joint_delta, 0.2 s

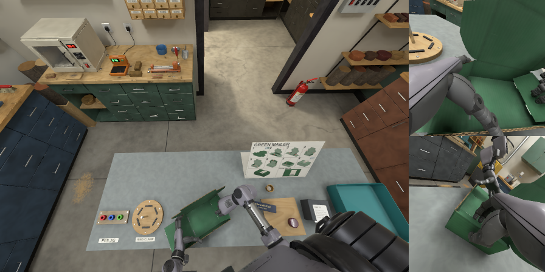R joints -29 -2 103 45 -82 -104, 153 -122 54, -1 17 -99, -6 98 17, 32, tips 15 25 124, 23 71 125, 5 72 125, -11 41 62, -27 38 56. L joints -40 -4 95 75 -30 -30, 162 76 44, 8 -78 -62, -97 -21 13, 96, tips 27 39 106, 29 -130 106, 5 -131 107, -18 -127 107, -44 -119 89. Torso joints 739. Base. Camera 217 -29 973, 41 -21 -89, -46 -89 0

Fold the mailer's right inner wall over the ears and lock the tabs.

R499490504468500505483t500503500i500496499m500496499r500500500l500500501 L505506486546504448500t488493505i500502501m500500500r500499500l500499499
